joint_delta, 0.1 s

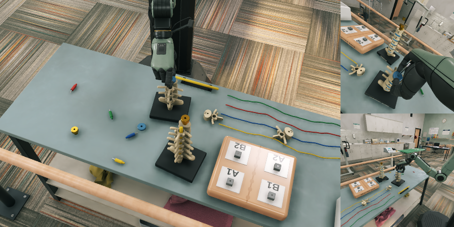R joints -10 12 113 2 -84 13, 629 130 164, 4 18 -98, 100 0 4, 14, tips 22 33 129, 23 77 131, 8 54 77, -14 51 69. Torso joints 675. Base. Camera 1452 271 1097, -58 -10 -81, -18 98 1

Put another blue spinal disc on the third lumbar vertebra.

R500500500501500500486t499502499i501495498m500500499r499500499
